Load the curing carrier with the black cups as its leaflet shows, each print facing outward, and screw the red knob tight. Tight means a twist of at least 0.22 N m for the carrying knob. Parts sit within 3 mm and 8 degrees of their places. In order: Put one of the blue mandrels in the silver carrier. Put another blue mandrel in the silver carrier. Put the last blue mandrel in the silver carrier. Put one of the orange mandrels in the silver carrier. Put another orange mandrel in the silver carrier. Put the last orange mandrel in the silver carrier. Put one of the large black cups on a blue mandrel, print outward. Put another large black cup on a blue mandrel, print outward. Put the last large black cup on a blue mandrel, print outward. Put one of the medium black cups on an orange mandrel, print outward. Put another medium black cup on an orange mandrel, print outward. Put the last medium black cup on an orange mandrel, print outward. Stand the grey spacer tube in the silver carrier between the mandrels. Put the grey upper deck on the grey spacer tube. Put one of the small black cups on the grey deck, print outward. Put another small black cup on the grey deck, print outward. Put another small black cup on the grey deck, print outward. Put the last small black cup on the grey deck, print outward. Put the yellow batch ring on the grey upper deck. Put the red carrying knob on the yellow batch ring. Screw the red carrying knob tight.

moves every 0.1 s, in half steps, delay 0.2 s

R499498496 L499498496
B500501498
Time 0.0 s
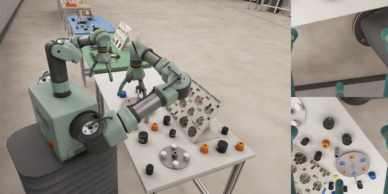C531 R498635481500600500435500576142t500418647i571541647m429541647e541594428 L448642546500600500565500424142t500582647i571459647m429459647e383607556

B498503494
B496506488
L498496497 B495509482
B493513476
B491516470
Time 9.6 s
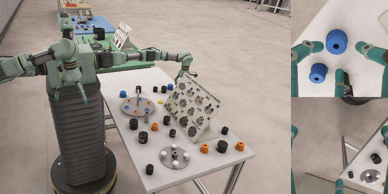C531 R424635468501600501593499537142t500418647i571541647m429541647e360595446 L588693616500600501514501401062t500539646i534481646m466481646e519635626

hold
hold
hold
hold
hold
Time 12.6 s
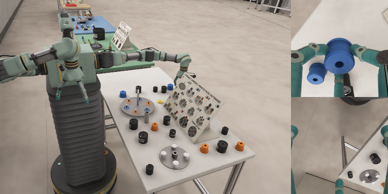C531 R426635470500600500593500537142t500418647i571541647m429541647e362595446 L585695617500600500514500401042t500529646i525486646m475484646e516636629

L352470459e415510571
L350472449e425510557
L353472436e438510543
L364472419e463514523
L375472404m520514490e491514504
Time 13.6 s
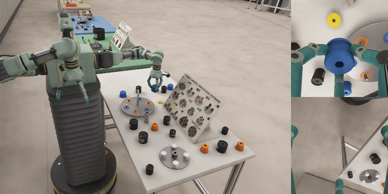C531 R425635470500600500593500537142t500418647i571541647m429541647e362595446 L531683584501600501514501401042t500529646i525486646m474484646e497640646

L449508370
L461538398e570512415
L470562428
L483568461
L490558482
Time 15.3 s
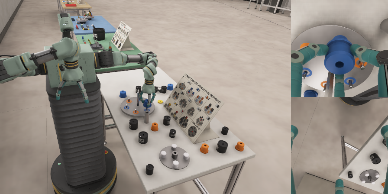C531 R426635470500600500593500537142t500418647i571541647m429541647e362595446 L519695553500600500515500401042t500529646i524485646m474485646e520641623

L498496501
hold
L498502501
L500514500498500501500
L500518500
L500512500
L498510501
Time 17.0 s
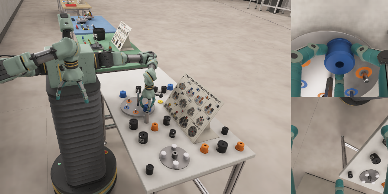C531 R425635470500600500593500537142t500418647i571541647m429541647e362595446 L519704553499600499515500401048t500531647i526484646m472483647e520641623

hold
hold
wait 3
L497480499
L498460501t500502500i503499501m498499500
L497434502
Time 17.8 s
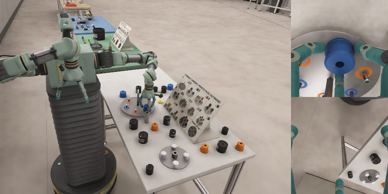C531 R426635470500600500593500537142t500418647i571541647m429541647e362595446 L519705553499600500515500401057t500537647i531482646m468481647e520641623

L499416506500498500500i502499500
L507398517500496500500e497488507
L517392535500492500500e488492518
L534412566500484500500
L551444598502478499500
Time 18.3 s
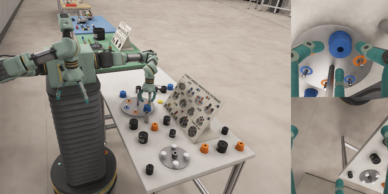C531 R425635470500600500593500537142t500418647i571541647m429541647e362595446 L520691553499600499516499401061t500539647i533481647m466481647e520638624

L566484622502472499500
L574510634502468499500e418506581
L576526637502466499500e421508569
L574532638502466499500e430506556
L574534638502466499500e440502544
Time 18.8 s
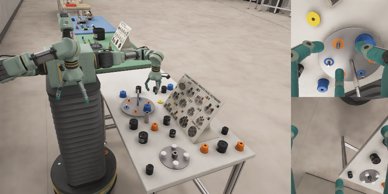C531 R425635470500600500593500537142t500418647i571541647m429541647e362595446 L531680574500600499532499405062t500539647i533481646m466481647e507638639

L574532638502466499500e456508528
L575532640502466499500
L577534639502466499500
L576536637502468499500e498504501
L575534636502472499500e511508492
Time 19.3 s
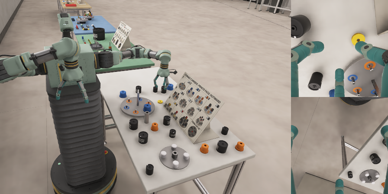C531 R425635470500600500593500537142t500418647i571541647m429541647e362594446 L548688605499600499556499417062t500539647i533481646m466481647e494639648

L570532629502478496500
L564528616502484496500
L551522591
L535514564502496499500
L518506533
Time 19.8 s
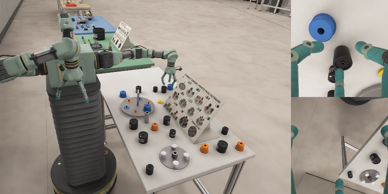C531 R426635470500600500593500537142t500418647i571541647m429541647e362595446 L565696634500600499571499430062t500539647i533481646m466481647e495640647

L507500514
hold
hold
hold
L497510499
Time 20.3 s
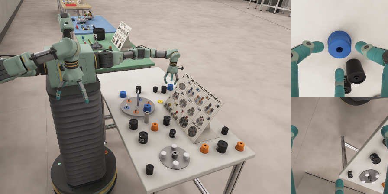C531 R425635470500600500593500537142t500418647i571541647m429541647e362595446 L570698643500600499573500431062t500539647i533481646m466481647e499639645

L497524499502500499500
L497538499e504530492
L498544501t500499500m501500500e503534491
L498540501t500494499i494503499m507504499e505532489
L498530501t500496500i497502500m503502500
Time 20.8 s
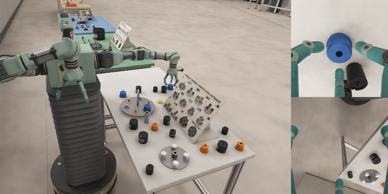C531 R425635470500600500593500537142t500418647i571541647m429541647e362595446 L570703643500600500573500431062t500539647i533481646m466481647e499641644

L498516501t500495500i496502500m505503500
Lt500495500i497502500m504502500
L496500501t500495500i496502500m504503500
Lt500495500i496502500m505503500
Lt500499500i496502500m501500500
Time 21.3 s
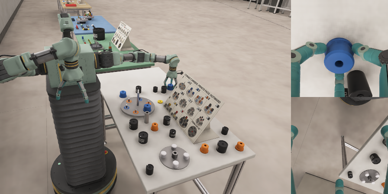C531 R426635470500600500593500537142t500418647i571541647m429541647e362595446 L570708643500600500573500431048t500531647i528484646m472484647e499646643

Lt500496499i496503499m505503498
Lt500490496i488507495m513508494
Lt500484493i481511491m520512490
Lt500483494i480511491m521512491
L498494501t500484494
L498480501m520512491
L497464499t500485494
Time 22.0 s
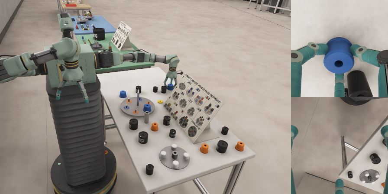C531 R426635470500600500593500537142t500418647i571541647m429541647e362595446 L570709643500600500573500431042t500528646i526485646m475485646e499646643

L497450499
L497440499
L497434495
L491432484500498500500e503466505
L484440455500494500500e495480506
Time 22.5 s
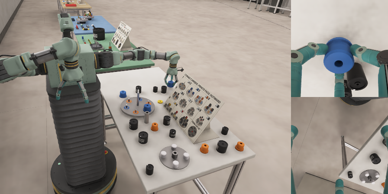C531 R426635470500600500593500537142t500418647i571541647m429541647e362595446 L570700643501600500573500431042t500528646i526485646m475485646e499641644

L473454426500490500500e496492505
L463472394500484500500e498508501
L458488376500480500500e502518496
L457498372498480501500e508526490
L459500382498484501500e515512487
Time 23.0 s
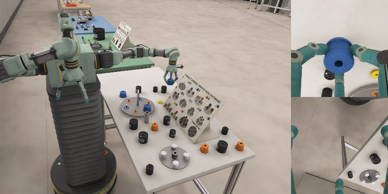C531 R425635470500600500593500537142t500418647i571541647m429541647e362595446 L565690628501600501577500436042t500528646i526485646m475485646e497637646

L468500408498490501500e518500487
L477500436e516498489
L486500466498498501500
L493496486
hold
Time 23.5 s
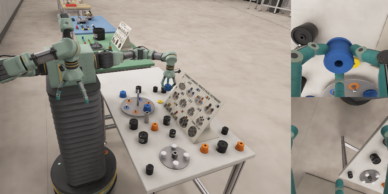C531 R426635470500600500593500537142t500418647i571541647m429541647e362595446 L559691606500600501583500444042t500528646i526485646m475485646e499640644

hold
hold
B498497500
B493488500
B486475499
B479463499
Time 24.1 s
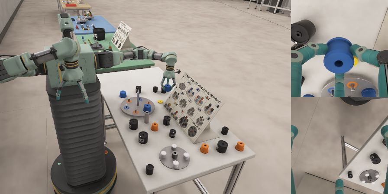C531 R426635470500600500593500537142t500418647i571541647m429541647e361595446 L558691605500600500583500444042t500528646i526485646m475485646e499640644

B474455499
B471450499
B471449499
L506502498500500500500 B473453499
L509504499 B477461499
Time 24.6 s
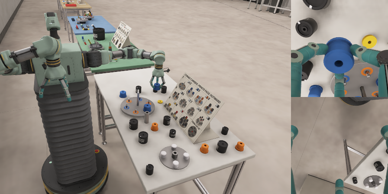C531 R401635473500600500593500537142t500418647i571541647m429541647e337595449 L534690608500600500583500444042t500528646i526485646m475485646e476640647

B483471499
B491483500
hold
Li480510491
hold
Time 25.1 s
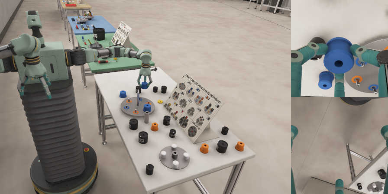C531 R379635476501600500593499537142t500418647i571541647m429541647e317595453 L513690610501600500583500444042t500528646i526485646m475485646e456640649

hold
hold
hold
hold
hold
